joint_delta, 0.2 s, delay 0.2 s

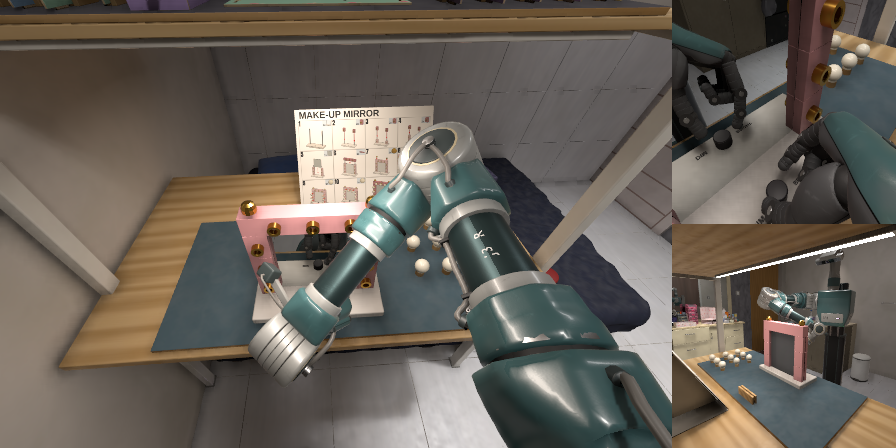R joints 95 18 -126 130 -129 107 28, 428 -80 70, 56 11 -82, 20 -98 1, 17, tips 15 24 125, 15 69 126, 7 44 72, -10 41 65, -22 40 58. Torso joints 648. Base. Head -17 45. Camera 131 -26 592, 68 -21 -71, -29 -96 0

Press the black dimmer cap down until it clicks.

R499501498501498499500486t499509500i501488500m500500502r500499501l501499501 B500500500
